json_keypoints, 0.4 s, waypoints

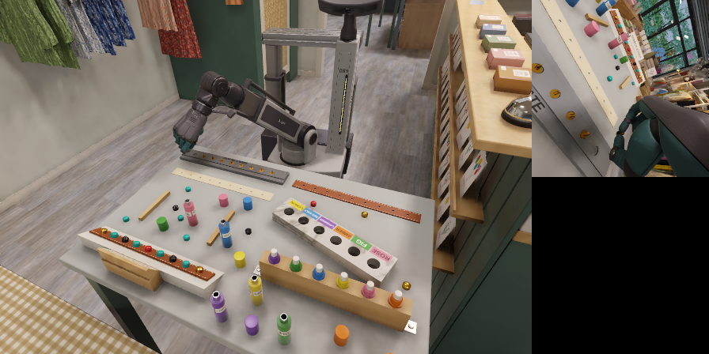R 534 -241 46, -1 -43 -90, 100 -2 0, 0, tips 18 37 104, 20 57 104, 7 33 73, -8 29 67, -17 31 58. Base. Camera 1221 309 581, -73 -29 -62, -34 94 -5
{"arm": {"points": [534.6, -189.5, 154.8, 523.9, -240.4, 46.2, 543.8, -240.8, 46.3], "thumb": [17.9, 37.0, 104.2], "index": [19.5, 56.6, 103.6], "middle": [6.8, 32.7, 72.8], "ring": [-8.1, 28.6, 66.6], "little": [-17.0, 31.2, 58.5]}, "base": [0.0, 0.0, 0.000]}

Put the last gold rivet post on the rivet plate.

{"arm": {"points": [508.6, -196.3, 138.2, 494.0, -249.2, 31.0, 514.0, -250.9, 31.1], "thumb": [18.5, 40.4, 101.9], "index": [20.2, 52.5, 101.4], "middle": [6.8, 32.8, 72.8], "ring": [-8.2, 28.6, 65.2], "little": [-16.5, 31.2, 59.1]}, "base": [0.0, 0.1, 0.000]}
